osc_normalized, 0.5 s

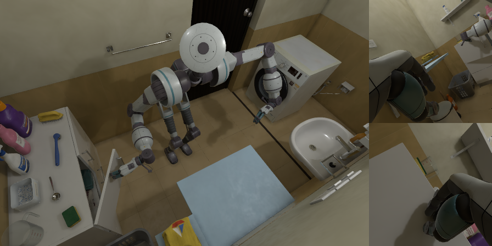R 229 -677 773, -37 -67 -64, 27 -74 62, 13, tips 21 42 153, 30 75 154, 6 75 154. L 412 506 766, 15 -63 -76, -21 74 -65, 24, tips 21 -36 153, 30 -80 154, 6 -81 154. Base. Camera 813 -607 2055, -45 36 -82, 55 83 6

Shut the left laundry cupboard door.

[-0.190, -0.327, -0.007, -0.111, 0.017, -0.030, 0.78, 0.000, 0.000, 0.000, 0.000, 0.000, 0.000, 0.000, 0.000, 0.000, 0.000, 0.000, 0.000, 0.000, 0.000, 0.000, 0.59, 0.000, 0.000, 0.000, 0.000, 0.000, 0.000, 0.000, 0.000, 0.000, 0.000, 0.000, 0.000]
